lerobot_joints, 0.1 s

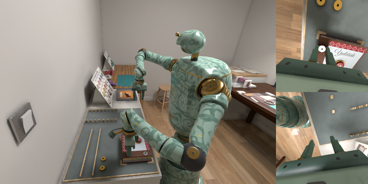R joints 112 46 -112 132 116 -89 20, 358 -173 971, 1 0 -100, 100 1 1, 54. L joints 56 45 -57 106 105 -121 93, 458 242 880, 0 0 -100, 1 -100 0, 23. Torso joints 326. Base. Camera 504 763 1462, -13 -90 -42, -99 13 5
{"right_j1.pos": 112.3, "right_j2.pos": 45.6, "right_j3.pos": -112.4, "right_j4.pos": 131.7, "right_j5.pos": 115.9, "right_j6.pos": -88.6, "right_j7.pos": 19.8, "right_grip.pos": 49, "left_j1.pos": 56.1, "left_j2.pos": 45.4, "left_j3.pos": -57.2, "left_j4.pos": 106.0, "left_j5.pos": 105.1, "left_j6.pos": -121.3, "left_j7.pos": 92.6, "left_grip.pos": 21, "t1.pos": 326.4, "forward.pos": 0.0, "left.pos": 0.0, "turn_left.pos": 0.0}

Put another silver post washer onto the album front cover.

{"right_j1.pos": 112.3, "right_j2.pos": 45.6, "right_j3.pos": -112.4, "right_j4.pos": 131.7, "right_j5.pos": 115.8, "right_j6.pos": -88.6, "right_j7.pos": 19.8, "right_grip.pos": 49, "left_j1.pos": 55.3, "left_j2.pos": 45.3, "left_j3.pos": -57.0, "left_j4.pos": 105.8, "left_j5.pos": 104.0, "left_j6.pos": -120.6, "left_j7.pos": 91.9, "left_grip.pos": 12, "t1.pos": 326.4, "forward.pos": 0.0, "left.pos": 0.0, "turn_left.pos": 0.0}
